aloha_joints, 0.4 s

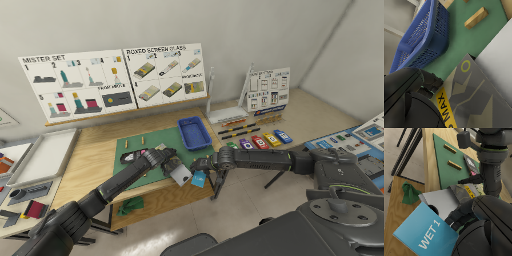R joints 37 62 -73 122 47 -41 10, 385 -149 62, 0 0 -100, 58 81 0, 56, tips 13 5 105, 18 73 106, 4 73 106, -11 72 102, -23 70 92. L joints 44 18 -71 84 28 -50 5, 532 -19 24, 23 16 -96, -55 84 1, 81, tips 12 14 102, 17 -92 103, 3 -92 104, -11 -93 101, -23 -85 87. Torso joints 769. Base. Camera 130 -26 662, 67 -22 -71, -31 -95 0
[0.762, 0.322, -1.248, 1.464, 0.489, -0.878, 0.083, 1.00, 0.012, 0.014, 0.102, 0.017, -0.092, 0.103, 0.003, -0.092, 0.104, -0.011, -0.093, 0.101, -0.023, -0.085, 0.087, 0.650, 1.077, -1.271, 2.132, 0.827, -0.717, 0.166, 0.69, 0.013, 0.005, 0.105, 0.018, 0.073, 0.106, 0.004, 0.073, 0.106, -0.011, 0.072, 0.102, -0.023, 0.070, 0.092, 0.769, 0.000, 0.000, 0.000]

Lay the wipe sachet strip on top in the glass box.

[0.760, 0.321, -1.248, 1.461, 0.486, -0.873, 0.085, 0.97, 0.014, 0.005, 0.105, 0.017, -0.090, 0.104, 0.003, -0.088, 0.105, -0.011, -0.090, 0.102, -0.023, -0.086, 0.087, 0.766, 1.050, -1.384, 2.102, 1.174, -0.713, -0.347, 0.65, 0.013, 0.008, 0.105, 0.018, 0.073, 0.106, 0.004, 0.072, 0.105, -0.011, 0.071, 0.102, -0.023, 0.070, 0.092, 0.769, 0.000, 0.000, 0.000]
